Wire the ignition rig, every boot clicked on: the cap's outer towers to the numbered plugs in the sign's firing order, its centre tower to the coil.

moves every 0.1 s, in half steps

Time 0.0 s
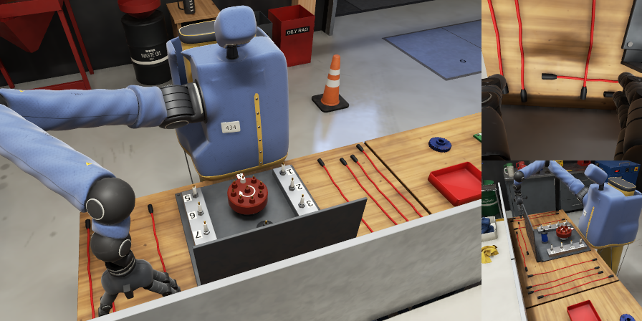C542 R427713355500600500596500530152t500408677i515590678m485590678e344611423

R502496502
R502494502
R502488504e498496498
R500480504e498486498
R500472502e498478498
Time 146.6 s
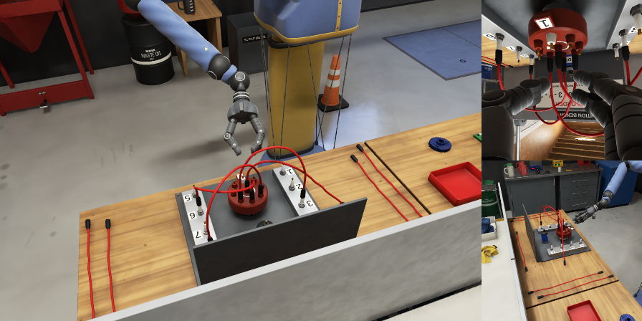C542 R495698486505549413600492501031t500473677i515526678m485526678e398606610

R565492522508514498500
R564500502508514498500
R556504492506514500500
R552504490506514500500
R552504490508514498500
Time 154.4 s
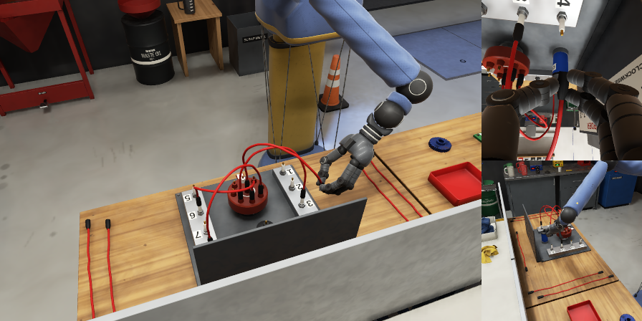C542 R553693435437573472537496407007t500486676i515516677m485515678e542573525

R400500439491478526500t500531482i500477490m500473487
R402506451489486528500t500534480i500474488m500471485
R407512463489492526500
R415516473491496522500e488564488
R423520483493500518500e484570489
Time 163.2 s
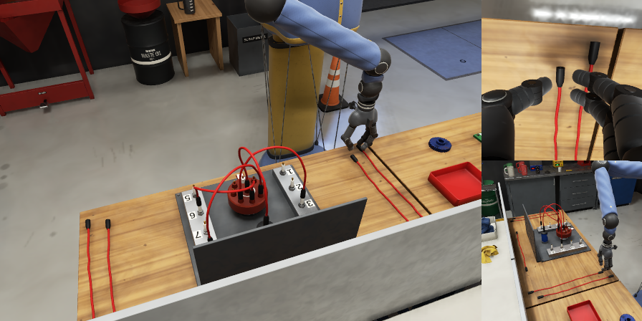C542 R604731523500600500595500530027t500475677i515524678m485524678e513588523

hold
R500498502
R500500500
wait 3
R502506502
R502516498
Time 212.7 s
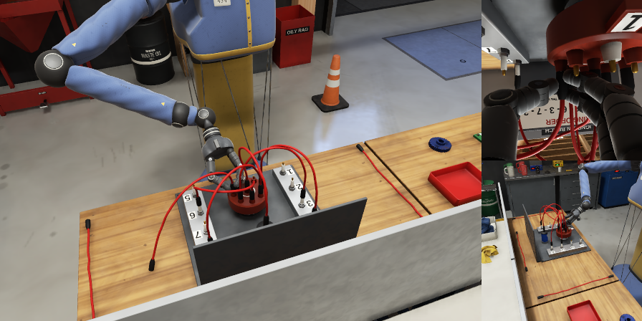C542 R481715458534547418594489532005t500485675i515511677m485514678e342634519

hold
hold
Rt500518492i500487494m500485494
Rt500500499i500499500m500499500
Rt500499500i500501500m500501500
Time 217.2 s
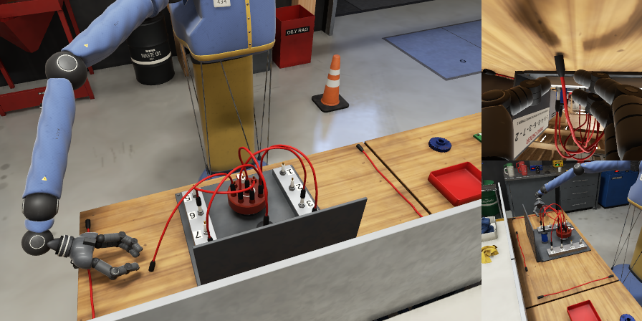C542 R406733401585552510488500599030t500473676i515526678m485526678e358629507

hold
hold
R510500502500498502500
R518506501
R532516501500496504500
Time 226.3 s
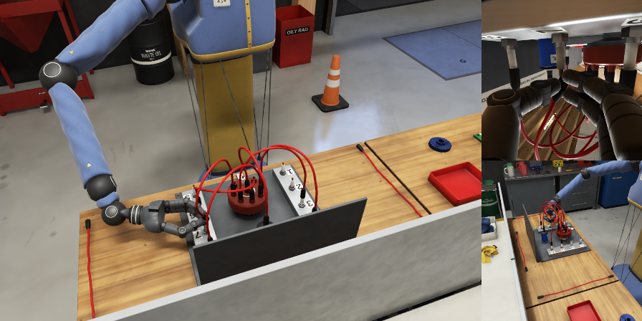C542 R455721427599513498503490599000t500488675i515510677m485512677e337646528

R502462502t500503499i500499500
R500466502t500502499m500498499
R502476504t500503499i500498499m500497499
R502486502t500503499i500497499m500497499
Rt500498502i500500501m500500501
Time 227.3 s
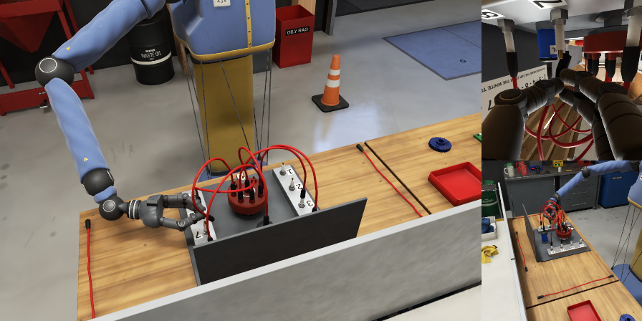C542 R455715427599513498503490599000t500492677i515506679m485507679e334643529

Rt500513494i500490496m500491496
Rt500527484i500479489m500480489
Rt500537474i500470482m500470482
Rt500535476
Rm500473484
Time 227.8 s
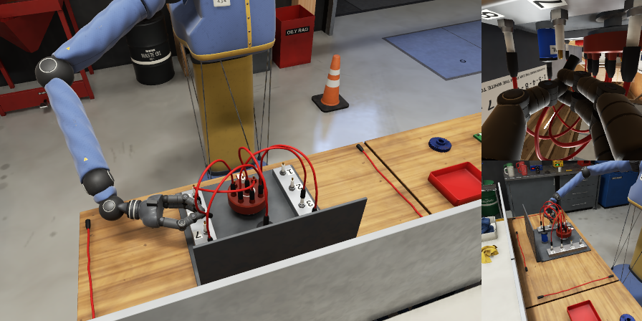C542 R455715427599513498503490599000t500497675i515503677m485503677e334643529

hold
hold
hold
hold
hold
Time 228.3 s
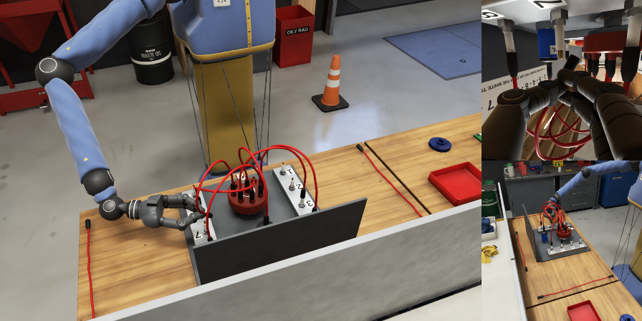C542 R455715427599513498503490599000t500497675i515503677m485503677e334643529

R496494502
R490494500
R478492499
R468492497
R456492493498500502500
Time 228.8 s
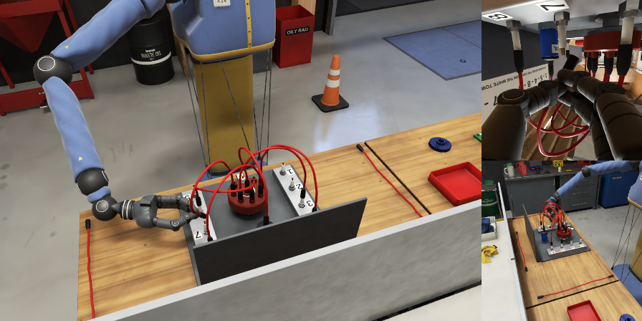C542 R449714426599513498503490599000t500497675i515503677m485503677e333642530

R450492490498498506500
R445492482498496510500
R443494474496494514500i500472484
R437500470495492518500
R435504466495492520500
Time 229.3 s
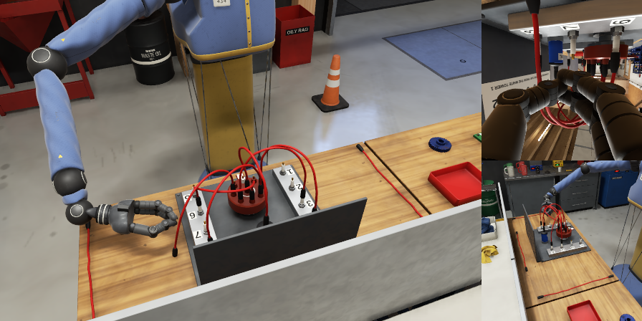C542 R433715419597525502499494600000t500497675i515503677m485503677e333633526

R435508462495492522500
R435512460495490526500
R435518458493490528500
R439522456493490526500
R443530458495492524500
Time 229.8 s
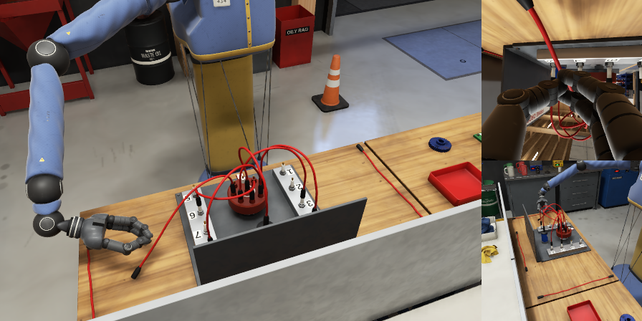C542 R416720409590543508493498600000t500497675i515503677m485503677e343622515

R449536462495492522500
R459538467495492520500t500495501i500504501m500504501
R471532473497494516500t500494501i500505501m500505501
R481524485496498510500
R490514494498500506500t500502498i500499499m500499499
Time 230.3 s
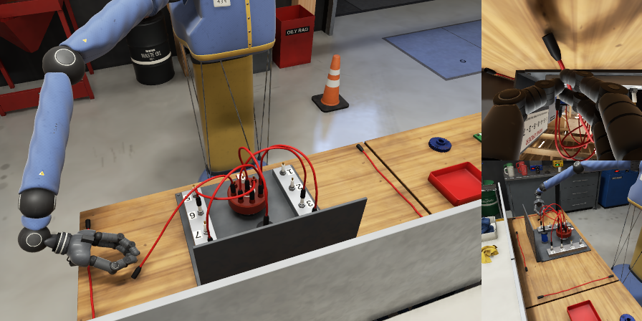C542 R404730400582556510487500599000t500492676i515507678m485507678e358624505

R496504500498500504500t500509495i500493496m500493497
Rt500523487i500482490m500482491
Rt500518490i500486493m500486493
Rt500511494i500492496m500492496
R502496502500500502500t500506497i500495498m500495498
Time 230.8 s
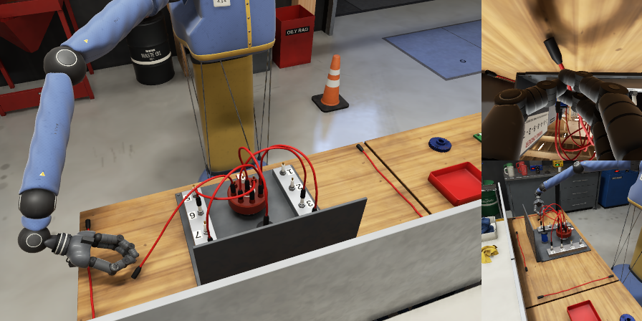C542 R404731400581557510487500599000t500495674i515505677m485505677e359624505

R502496502498496506500t500499498i500502499m500502499
R502496500496492512500t500486501i500514501m500514501
R504494496491488522500t500477502i500522502m500522502
R504494494487482530500t500479503
R502492492485478537500
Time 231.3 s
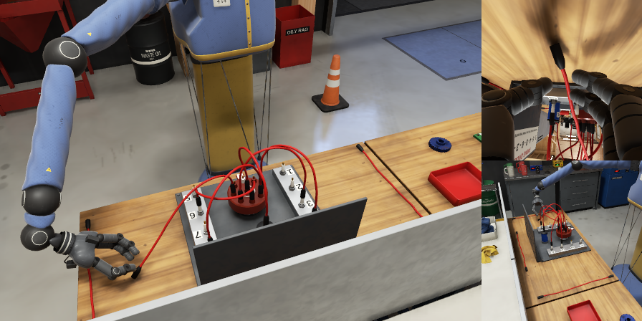C542 R404731398568572514476504597029t500474676i515525679m485525679e364615501

R502494492485478539500t500496500i500504500m500504500
R502494492485478541500
R500496492485478541500
R502500494487480536500t500501501i500499500m500499500
R504508498491484528500
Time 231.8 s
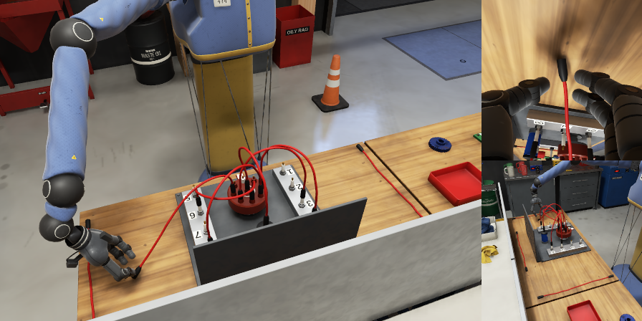C542 R403732395538591513456505590032t500472677i515527678m485527679e378600494

R506518504495490518500e546534484
R508526506496494510500t500501500e534548489
R508530508e528552491
R510526506500500502500e530554493
R508524508e528554495
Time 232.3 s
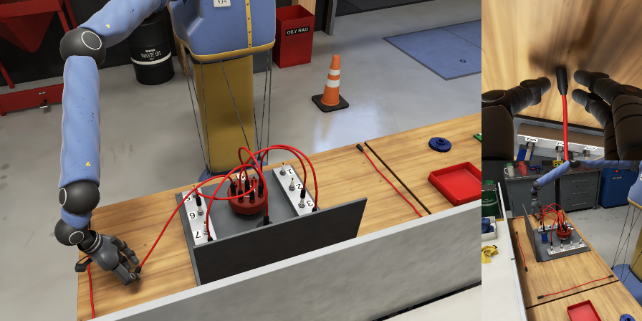C542 R405740395532594513453504588031t500473677i515526678m485526679e384606492

R508518508e526550493
R506514506
R504506504
R502502506
hold
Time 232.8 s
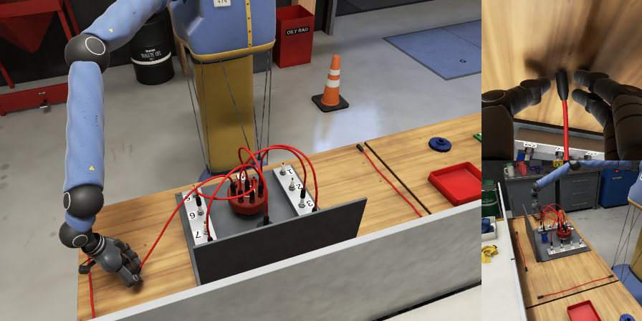C542 R406743395532594513453504588030t500473677i515525678m485526679e385610492

hold
hold
Rt500506500i500496501m500494500
hold
Rt500506500m500494500
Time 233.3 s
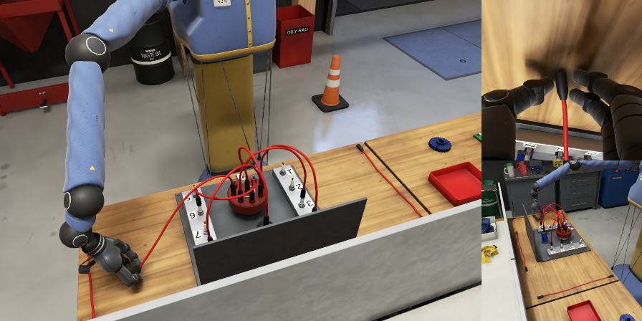C542 R406743396531594513453503588024t500477677i515524678m485522679e385610492

Rt500506500i500494500m500494500
Rt500506500i500494500m500494500
Rt500506500i500494500m500494500
Rt500500499i500494500m500499500
Ri500494500m500499499
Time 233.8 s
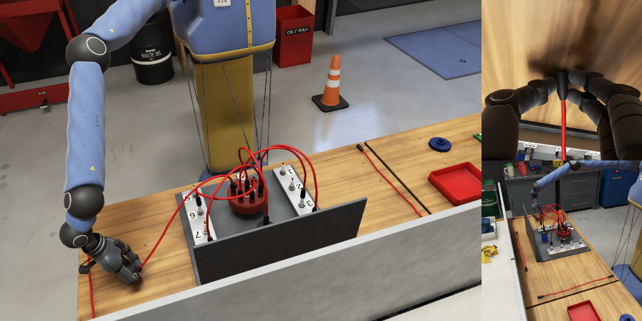C542 R406743396531594513453503588014t500482677i515518678m485518679e386611492

Ri500494500
Ri500495500
Ri500495500
Rt500499500i500494500
Rt500506498i500495498m500494498
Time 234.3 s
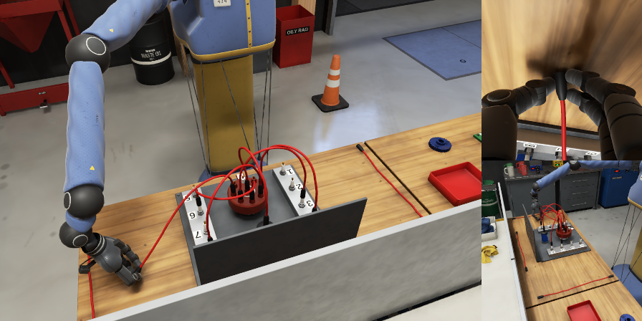C542 R406743396531594513453503588013t500480677i515514678m485517678e385610492

Rt500521491i500485493m500483493
Rt500533483i500477488m500474488
Rt500535480i500474487m500472486
Ri500474487
hold
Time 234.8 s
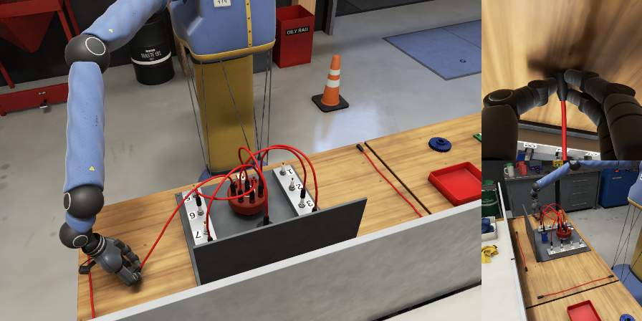C542 R406743395532594513453504588007t500484675i515512677m485515678e385611492

Rm500471486
hold
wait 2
R502494504
R502486504e518522497
R508468506504504496500t500531483i500476489m500473487e518518497
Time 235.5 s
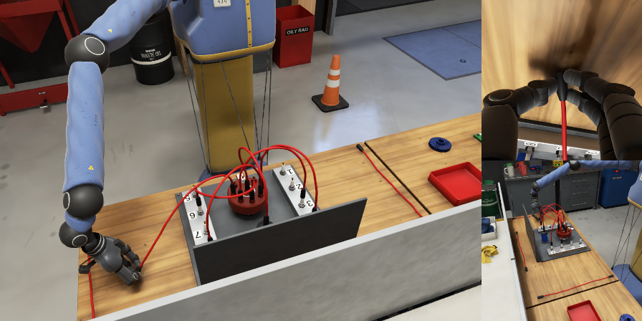C542 R407742395532594513453504588007t500484675i515512677m485515678e385611492

R516450505506510490500t500526486i500481491m500477489e510512496
R528432511509516482500t500525488i500482492m500478490e494500502
R541424523515524473500
R553428538519528467500
R562436552519532461500t500530483i500478489m500474487
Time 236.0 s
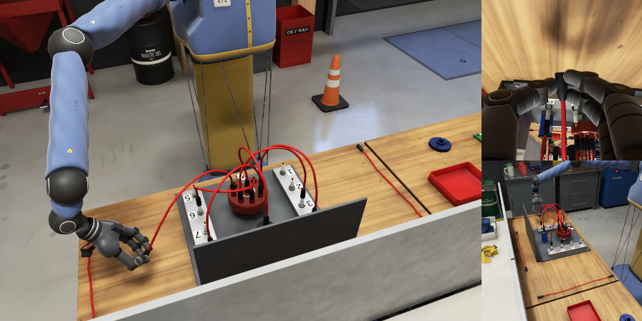C542 R418724401554583515472501596007t500484675i515512677m485515678e373606496

R562452562515530461500t500533481i500475488m500471486
R556464566511526464500
R556468566509524464500e394556572
R564472572509526462500i500476488e395546582
R577472580509528460500e401540583
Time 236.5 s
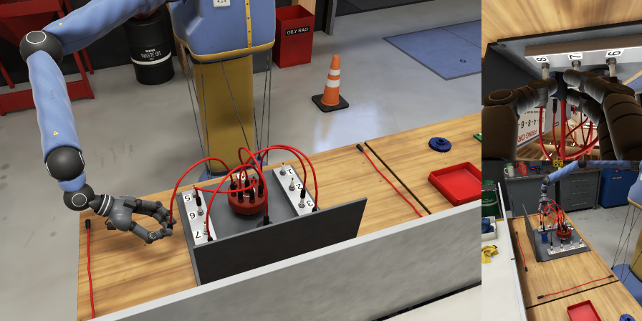C542 R435715418580560504497497600006t500484675i515511677m485514678e340616516

R584478573509524464500e432546566
R588488557509518470500e467554541
R583504535509512480500e498558514
R569514518510506488500
R546512508t500530483i500479490m500474487
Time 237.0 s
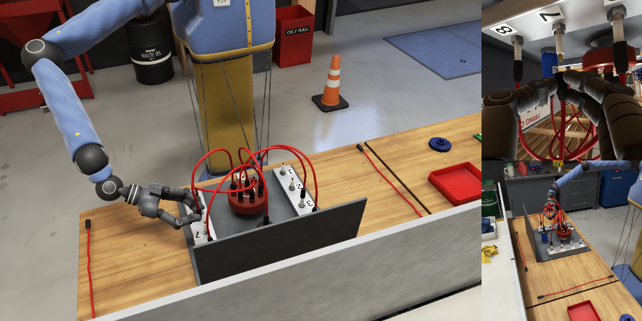C542 R455714427590544498508488599006t500484675i515511677m485514678e332626525

R528508505504500496500t500526487i500483492m500478490
Rt500524488i500484493m500480491
hold
R502496504
hold
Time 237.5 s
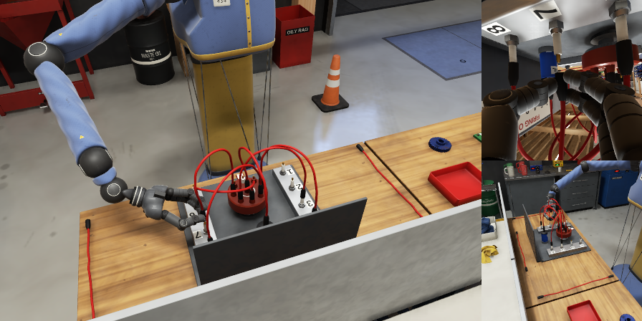C542 R457715428590543499507487599007t500484675i515511677m485515678e333628525

hold
hold
hold
R502500502
R502504502
R502512502
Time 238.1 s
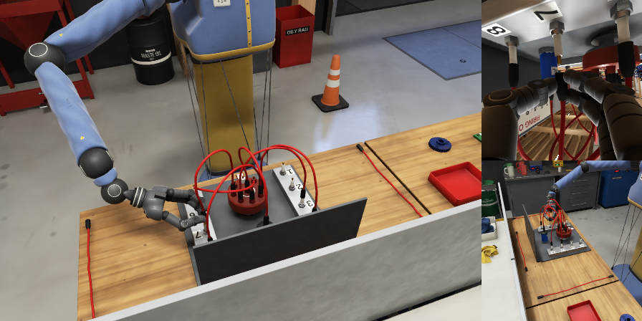C542 R457716427590543499507487599007t500484675i515511677m485515678e334629524

R502518502
R502520502
R502520502
R500518502
R500520504t500525487i500483492m500478489
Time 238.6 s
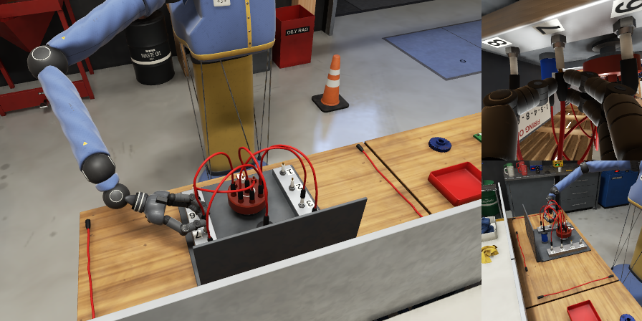C542 R457721427591543499507487599007t500484675i515512677m485515678e335631524

R502520504t500529485i500480491m500475488
R502518504500500502500t500531482i500476488m500473487
R504514504t500533481i500475487m500472486
Ri500474487
hold
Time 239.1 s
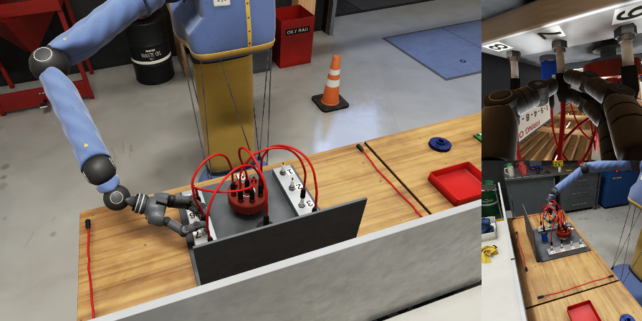C542 R457722427591542499507488599006t500484675i515511677m485515678e336632523

hold
R502502504
R502492504
R502492504
hold
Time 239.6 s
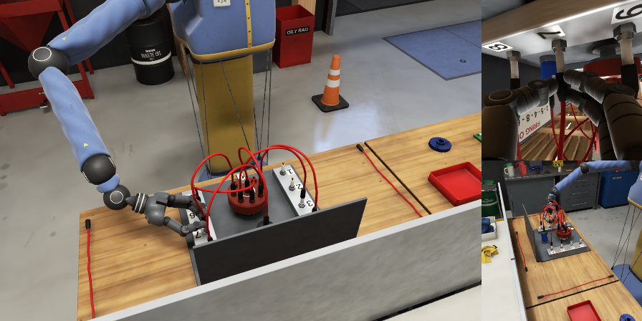C542 R457722427590543499507487599006t500484675i515511677m485515678e336632523

Rt500529484i500477489m500475488
R504492504t500525487i500481491m500478490
Rt500519491i500486494m500484493
Rt500507497i500495498m500494498
Rt500499500i500501500m500501500
Rt500499500i500502500m500502500
Rt500498500i500503500m500503500
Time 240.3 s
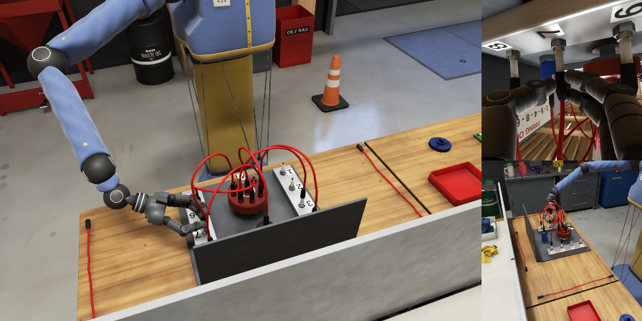C542 R457722427590543499507487599011t500481676i515513677m485517678e335631524

Rt500497500i500504500m500504500
Rt500493500i500510500m500507500
Rt500492501i500509501
Rt500496501
Rt500500501
hold
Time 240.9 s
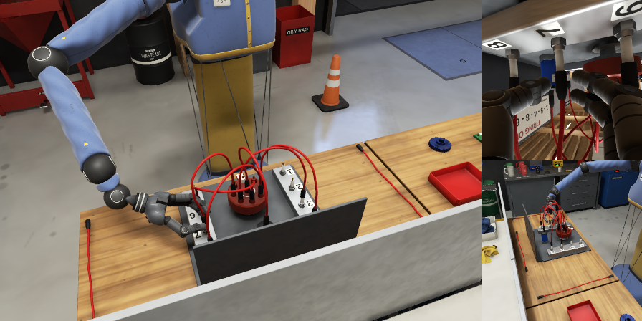C542 R457722427590543499507487599027t500474677i515523678m485524678e335631524

R498496502t500501500
R494494502
R488490502
R478486505
R464478505
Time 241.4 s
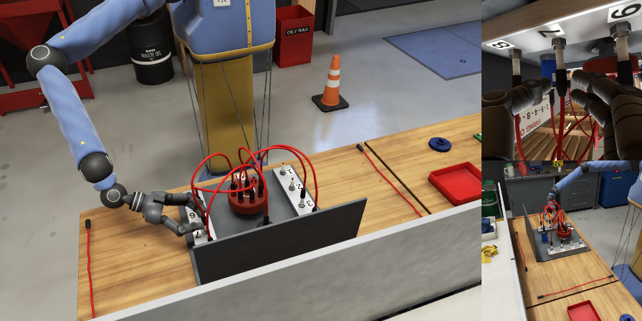C542 R454720427590543499507487599026t500475677i515523678m485524678e334630525

R450472506500500502500
R434472508500502510500
R422476513499504518500
R412480515499508528500
R405486517501514536500
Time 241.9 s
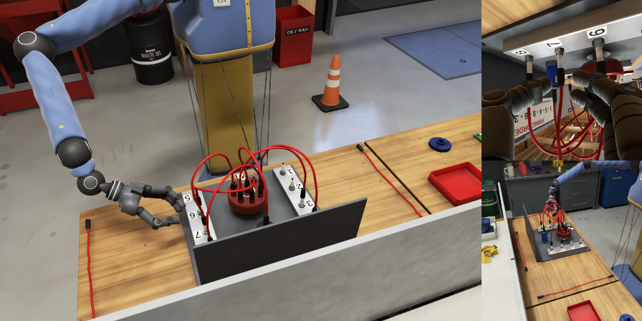C542 R435715429584554495513489599026t500475677i515523678m485524678e323620532

R396490515503518540500
R388496512505522544500e469452529
R382500506507528544500e473458529
R380500504509532540500e477470525
R380504512513538538500
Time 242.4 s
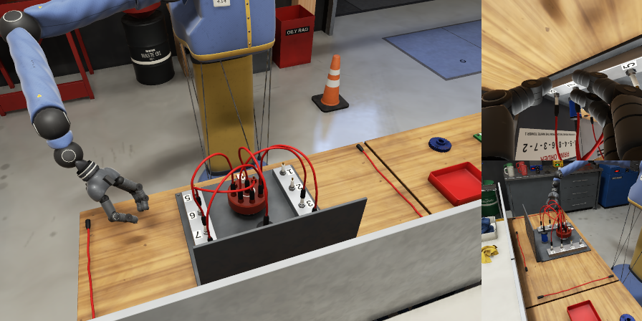C542 R406715431559579483536493593026t500475677i515524678m485524678e313609543

R385506520515544540500
R389510530521552539500
R393514538527556535500
R397518541529558533500
R401522539531558531500
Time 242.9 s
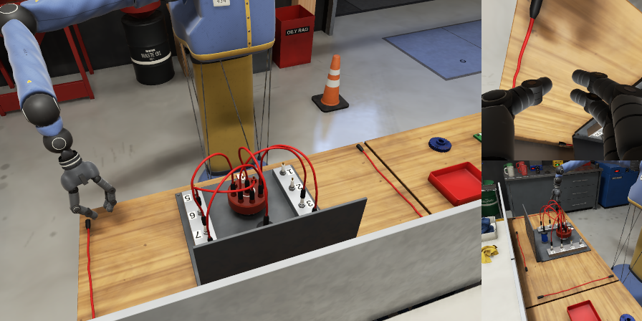C542 R371720439518597483579496561026t500475677i515524678m485524678e309606548

R415528535529552525500e525502465
R431534528525542519500e527504463
R453536522518528513500
R474534513512518510500
R490526506
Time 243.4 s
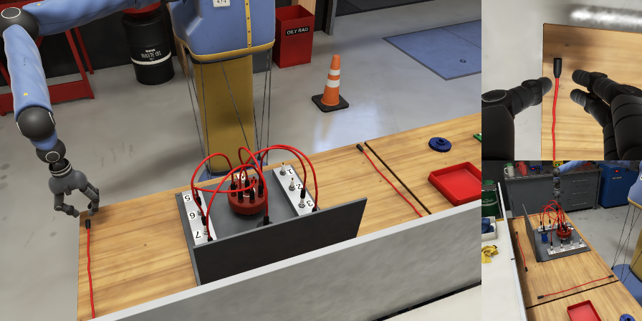C542 R354728446502600498595499532026t500475677i515524678m485524678e314607542

R500516504
R502506504
hold
hold
R500506502
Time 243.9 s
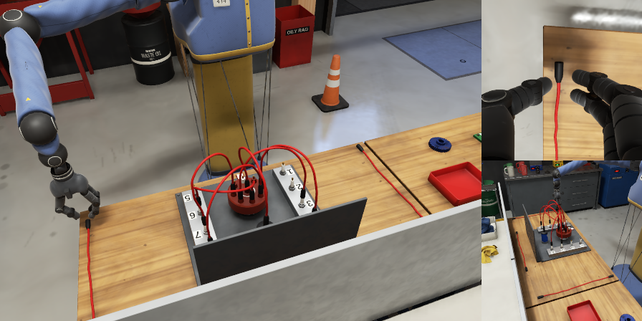C542 R353732446500600500595500530026t500475677i515524678m485524678e315608541

R500516502500498500500
R498530502
R494540502500496500500
R494542502
R500534502
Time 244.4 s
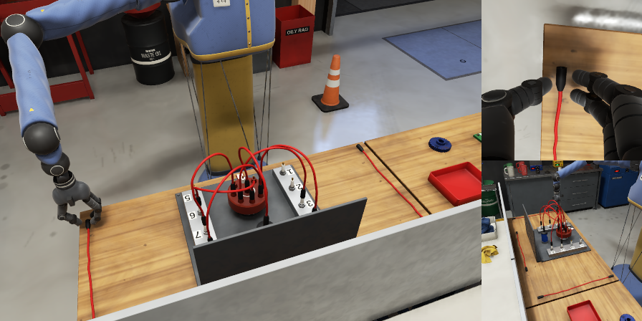C542 R352741446500600500595500533026t500475677i515524678m485524678e316611539

R502522502
R502510502
R500502504
hold
hold
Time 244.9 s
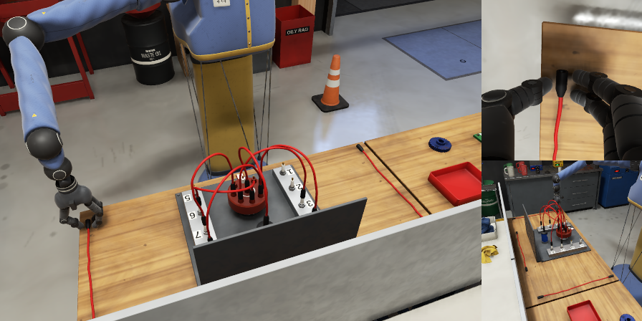C542 R352745446500600500595500533026t500475676i515524678m485524678e317612538

R502498502t500499500
Rt500503500i500497500m500496500
Rt500504500i500496500
Ri500496500m500496500
Rt500504500i500496500m500495500
Rt500504500i500496500
